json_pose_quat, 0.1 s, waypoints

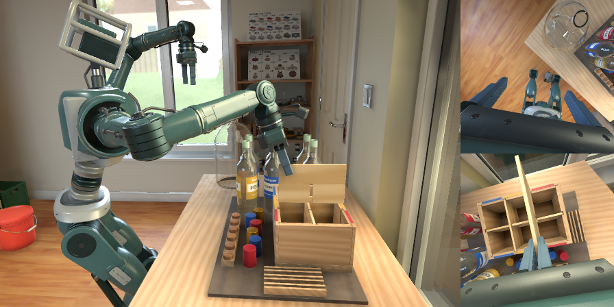R 461 -507 248, 30 -17 -94, -48 -88 0, 5. L 388 151 460, 0 0 -100, 0 -100 0, 110. Base. Camera 30 -1167 509, 36 89 -26, 92 -38 -3
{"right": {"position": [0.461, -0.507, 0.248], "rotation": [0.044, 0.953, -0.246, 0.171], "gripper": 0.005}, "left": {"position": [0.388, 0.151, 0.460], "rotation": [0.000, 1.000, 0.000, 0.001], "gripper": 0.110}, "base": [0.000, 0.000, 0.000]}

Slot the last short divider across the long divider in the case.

{"right": {"position": [0.461, -0.507, 0.246], "rotation": [0.040, 0.953, -0.246, 0.174], "gripper": 0.000}}
